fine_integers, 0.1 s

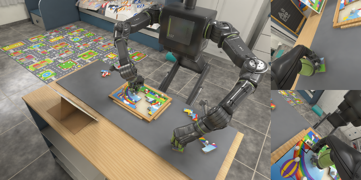R 453 -55 41, 1 0 -100, -98 -20 -1, 23, tips 15 28 124, 24 65 125, 7 65 125, -10 40 66, -21 39 59. L 603 331 34, 1 0 -100, -66 76 -1, 5, tips 15 -36 125, 24 -56 125, 6 -56 126, -10 -40 64, -21 -39 58. Base. Camera 1093 454 732, -60 -47 -65, -63 78 3
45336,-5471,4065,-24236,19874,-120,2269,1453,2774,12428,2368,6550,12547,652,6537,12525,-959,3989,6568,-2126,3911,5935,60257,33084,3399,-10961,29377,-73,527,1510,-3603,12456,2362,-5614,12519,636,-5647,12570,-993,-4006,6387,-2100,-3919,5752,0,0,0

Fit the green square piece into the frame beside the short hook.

45330,-5577,5262,-24232,19874,-118,2293,1449,2787,12428,2347,6597,12524,650,6578,12527,-962,3979,6563,-2088,3914,5875,60257,33078,3395,-10961,29377,-73,0,1516,-3955,12372,2328,-5458,12477,628,-5437,12470,-1002,-4014,6428,-2063,-3917,5738,5,-1,0
